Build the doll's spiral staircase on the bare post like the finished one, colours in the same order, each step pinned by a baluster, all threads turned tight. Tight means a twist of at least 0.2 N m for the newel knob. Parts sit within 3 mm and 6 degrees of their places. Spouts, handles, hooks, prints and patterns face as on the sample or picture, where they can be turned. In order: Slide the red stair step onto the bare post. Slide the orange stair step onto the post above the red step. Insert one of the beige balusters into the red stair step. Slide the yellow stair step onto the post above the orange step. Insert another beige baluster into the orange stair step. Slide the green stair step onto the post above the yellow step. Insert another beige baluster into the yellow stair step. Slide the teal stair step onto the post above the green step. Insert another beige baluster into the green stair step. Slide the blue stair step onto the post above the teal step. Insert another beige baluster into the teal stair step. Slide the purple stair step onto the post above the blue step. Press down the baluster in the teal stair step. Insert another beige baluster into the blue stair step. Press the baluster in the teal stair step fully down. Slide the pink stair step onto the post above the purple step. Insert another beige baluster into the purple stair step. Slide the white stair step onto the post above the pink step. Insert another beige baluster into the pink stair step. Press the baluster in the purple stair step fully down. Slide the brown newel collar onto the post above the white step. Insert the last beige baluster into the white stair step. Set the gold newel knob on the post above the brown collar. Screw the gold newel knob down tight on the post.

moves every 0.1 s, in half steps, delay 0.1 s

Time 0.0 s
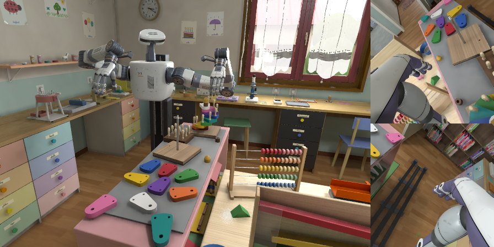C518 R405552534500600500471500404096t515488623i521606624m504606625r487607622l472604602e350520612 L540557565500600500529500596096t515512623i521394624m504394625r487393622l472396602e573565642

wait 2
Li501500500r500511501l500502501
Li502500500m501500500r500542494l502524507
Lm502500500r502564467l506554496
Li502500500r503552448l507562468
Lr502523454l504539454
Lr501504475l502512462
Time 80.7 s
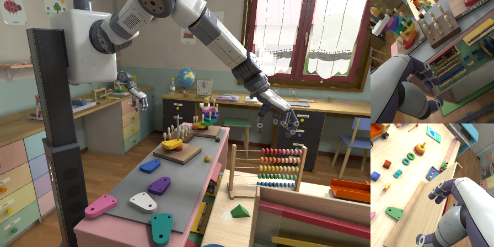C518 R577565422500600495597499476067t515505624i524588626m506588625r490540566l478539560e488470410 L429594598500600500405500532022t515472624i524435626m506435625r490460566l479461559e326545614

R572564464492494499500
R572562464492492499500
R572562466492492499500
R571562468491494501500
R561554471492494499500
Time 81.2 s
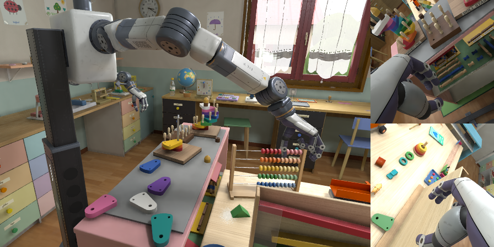C518 R595582413499599488598499482068t515505624i524588626m506588625r490540566l478539560e498497416 L429594598500600500405500532022t515472624i524435626m506435625r490460566l479461559e326545614

R549544477494496500500
R531528486494496498500
R515514493496498499500
hold
R503500499
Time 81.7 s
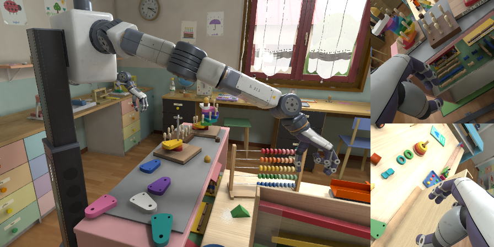C518 R602588410500599485599498484068t515505624i524588626m506588625r490540566l478539560e502510424 L429594598500600500405500532022t515472624i524435626m506435625r490460566l479461559e326545614

hold
hold
hold
R500502500 L500502500
R500506500e500506500 L500506500e500506500
R500514500e500514500 L500514500e500516500
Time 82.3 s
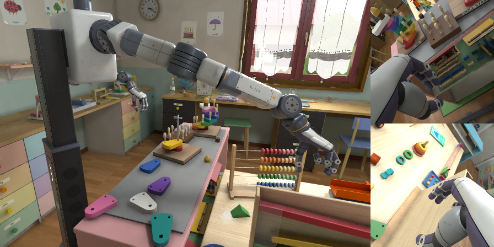C518 R602589410500599484599498484068t515505624i524588626m506588625r490540566l478539560e502511424 L429594598500600500405500532022t515472624i524435626m506435625r490460566l479461559e326545614

R500524500e500522500 L500524500e500524500
R500530500e500530500 L500530500e500532500
R500538500e500538500 L500538500e500538500
R500544500e499544502 L500544500e500544500
R500550500e501550504 L500550500e501544498
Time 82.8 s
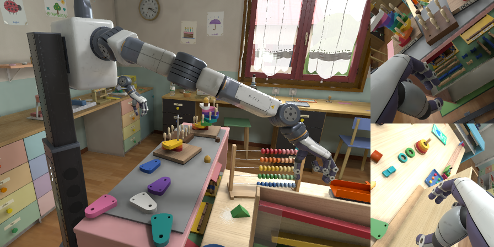C518 R602598410500599484599498484068t515505624i524588626m506588625r490540566l478539560e502519424 L429603598500600500405500532022t515472624i524435626m506435625r490460566l479461559e326554614

R500548500e501548504 L500550500e501542498
R500546500e501544503 L500546500e500542500
R500544500e502542501 L500542500e500542500
R500542500e502542501 L500542500e500542500
R500542500e500542500 L500540500e500542500
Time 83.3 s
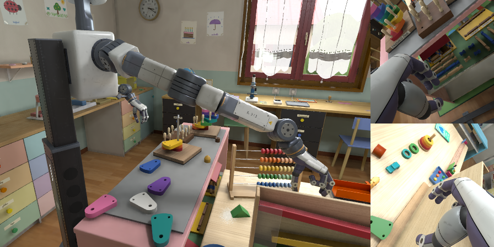C518 R602610410500599484599498484068t515505624i524588626m506588625r490540566l478539560e502531425 L429615598500600500405500532022t515472624i524435626m506435625r490460566l479461559e326564613

R500540500e500542500 L500540500e500542500
R500540500e500542500 L500540500e500542500
R500540500e500540500 L500540500e500540500
R500540500e500540500 L500540500e499540502
R500542500e500542500 L500542500e500542500
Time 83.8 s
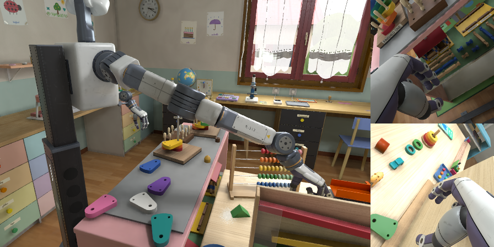C518 R602620410500599484599498484068t515505624i524588626m506588625r490540566l478539560e502541425 L429625598500600500405500532022t515472624i524435626m506435625r490460566l479461559e326575613

R500544500e500542500 L500544500e500544500
R500542500e500542500 L500542500e500544500
R500544500e500544500 L500544500e500544500
R500544500e500544500 L500542500e500542500
R500542500e500542500 L500542500e500542500
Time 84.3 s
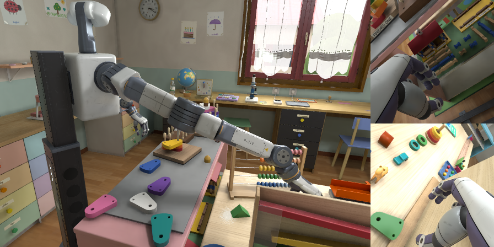C518 R602631410500599484599498484068t515505624i524588626m506588625r490540566l478539560e502553425 L429637598500600500405500532022t515472624i524435626m506435625r490460566l479461559e326586613

R500540500e500540500 L500540500e500542500
R500540500e500540500 L500540500e500542500
R500540500e500542500 L500540500e499540502
R500542500e500544500 L500542500e500542500
R500542500e500542500 L500542500e500542500
